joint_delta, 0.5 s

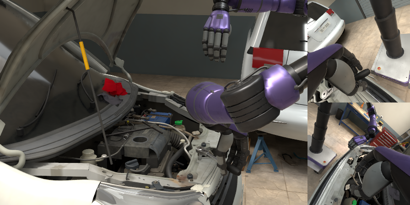R joints 70 77 -64 99 121 -82 -71, 599 -560 392, 1 0 -100, -1 100 0, 60, tips 26 38 217, 37 125 219, 7 125 219, -22 126 213, -48 130 191. L joints 61 27 -91 95 97 -62 -70, 491 43 37, -2 2 -100, 62 78 0, 50, tips 26 -43 217, 37 -120 219, 7 -120 220, -21 -121 213, -48 -124 191. Torso joints 635. Camera 442 1545 726, 23 -93 -27, -97 -24 1

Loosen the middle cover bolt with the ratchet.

R500500500501500500500501t500499500m500500500r500501500l500500500 L500501498503500496504499t500500501i500500500m500500500r500500500l500500500
